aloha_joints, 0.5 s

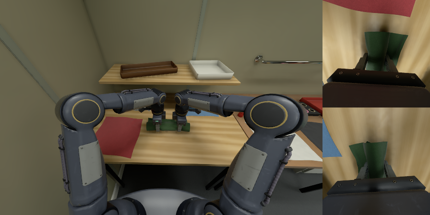R joints -12 31 10 93 -26 66 -55, 471 -109 15, 0 0 -100, -100 3 0, 43. L joints -22 40 10 84 -24 70 -50, 475 19 14, -3 0 -100, 100 -3 -3, 49. Torso joints 309. Base. Head 0 42. Camera 56 0 549, 74 0 -67, 0 -100 0
[-0.382, 0.701, 0.168, 1.465, -0.420, 1.222, -0.879, 0.44, -0.205, 0.544, 0.178, 1.620, -0.460, 1.159, -0.956, 0.39, 0.309, 0.000, 0.000, 0.000, -0.001, 0.735]

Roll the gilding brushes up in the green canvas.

[-0.379, 0.713, 0.169, 1.449, -0.417, 1.230, -0.885, 0.91, -0.206, 0.544, 0.179, 1.619, -0.459, 1.160, -0.955, 0.34, 0.309, 0.000, 0.000, 0.000, -0.001, 0.736]
